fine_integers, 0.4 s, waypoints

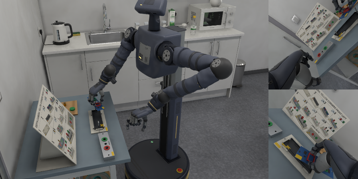R 447 -27 108, 0 0 -100, 100 -5 0, 25, tips 14 26 124, 23 66 125, 6 67 125, -10 43 56, -22 41 51. L 379 329 122, 31 10 -94, -90 36 -26, 43, tips 15 -7 124, 15 -86 125, 6 -43 75, -10 -40 66, -21 -39 60. Base. Camera 873 1213 897, -43 -77 -48, -87 50 -2
44704,-2714,10844,-22693,-21691,-23,2477,1446,2638,12405,2329,6572,12539,624,6658,12484,-1011,4340,5571,-2186,4141,5081,37878,32942,12196,-16161,23077,-1362,4253,1471,-733,12446,1519,-8638,12550,603,-4335,7456,-954,-4016,6571,-2134,-3917,5962,0,0,0

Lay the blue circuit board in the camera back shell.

48068,3507,8535,-25313,-18626,19,996,1745,4833,11706,2178,5379,12201,540,5762,12108,-1024,4368,5548,-2116,4054,5148,37880,32958,12191,-16159,23079,-1377,4266,1469,-741,12447,1518,-8623,12550,604,-4335,7465,-954,-4015,6577,-2118,-3918,5972,10,-1,-6
